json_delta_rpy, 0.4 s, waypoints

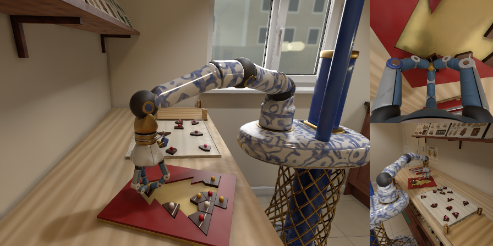R 592 356 46, -1 1 -100, -48 88 1, 9, tips 0 -13 132, 11 6 132, -12 6 132. Base. Camera 525 908 435, -6 -95 -32, -100 6 2

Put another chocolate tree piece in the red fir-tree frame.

{"arm": {"position": {"x": -1.0, "y": -1.0, "z": -17.6}, "rotation": {"roll": 0.0, "pitch": 0.0, "yaw": -0.7}, "grip": 0.00, "thumb": {"thumb_x": 0.0, "thumb_y": 2.9, "thumb_z": -1.8}, "index": {"index_x": -4.0, "index_y": -2.1, "index_z": -2.3}, "middle": {"middle_x": 4.3, "middle_y": -3.5, "middle_z": -3.0}}, "base": {"forward": -1.0, "left": -0.1, "turn_left": 0.0}}
